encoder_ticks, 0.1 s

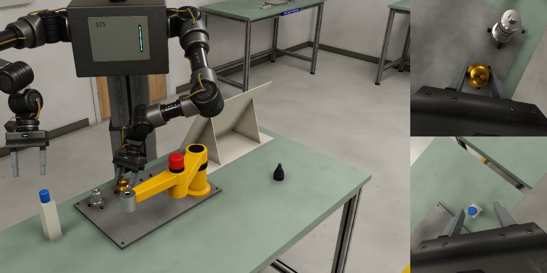R joints 91 39 -99 105 -68 -29 -28, 619 -259 1123, 51 0 -86, 0 -100 0, 65. L joints 64 10 -109 103 -49 -52 -49, 429 -13 917, 38 -27 -88, -58 -81 0, 50. Torso joints 925. Base. Camera 1728 135 1824, -87 10 -48, 12 99 0
3084,2491,925,3239,1275,1721,1726,65,2776,2159,813,3222,1489,1457,1493,50,925,0,0,2048

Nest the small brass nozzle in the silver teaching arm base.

3083,2491,925,3239,1275,1721,1725,65,2772,2158,810,3215,1497,1458,1485,70,925,0,0,2048
